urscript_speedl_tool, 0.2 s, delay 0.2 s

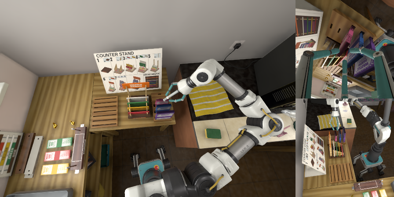R 123 707 285, -44 90 -5, 9 -1 -100, 35, tips 0 -24 199, 21 12 200, -21 12 200. Camera 890, 0 93 37, 100 0 0

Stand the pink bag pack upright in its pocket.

speedl(in_tool([-0.004, -0.002, 0.049, 0.00, 0.00, 0.00]), a=5)
rq_move(205)
set_thumb([0.000, 0.000, 0.000])
set_index([0.000, 0.000, 0.000])
set_middle([0.000, 0.000, 0.000])
